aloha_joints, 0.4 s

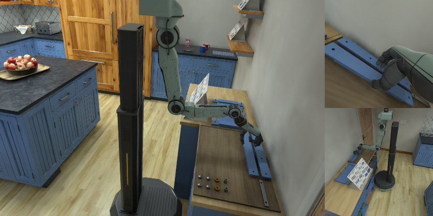R joints 0 6 91 -4 -55 6, 644 7 71, 9 0 -100, 99 -8 9, 57, tips 19 18 149, 31 94 150, 8 94 150, -13 48 80. Torso joints 835. Base. Camera 179 -1194 912, -8 87 -48, 99 12 6
[0.003, 0.099, 1.584, -0.062, -0.954, 0.096, 0.49, 0.019, 0.018, 0.149, 0.031, 0.094, 0.150, 0.008, 0.094, 0.150, -0.013, 0.048, 0.080, 0.835, 0.000, 0.000, 0.000]

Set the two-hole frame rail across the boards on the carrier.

[0.046, 0.108, 1.573, -0.036, -0.949, 0.047, 0.50, 0.020, 0.018, 0.149, 0.031, 0.094, 0.150, 0.008, 0.094, 0.150, -0.013, 0.048, 0.080, 0.835, 0.000, 0.000, 0.000]
